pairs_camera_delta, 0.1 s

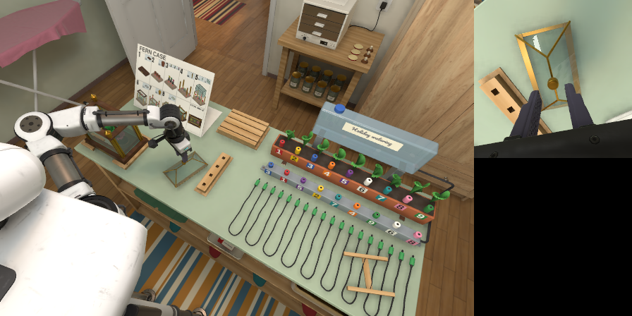R -219 -9 979, -1 56 83, -67 -62 41, 33. Base. Camera 916, 1 -56 -83

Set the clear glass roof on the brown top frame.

position x=+0 y=+4 z=+6 rotation rx=+0.0 ry=+0.1 rz=+0.1 | base forward=+0 left=+0 turn_left=+0.0
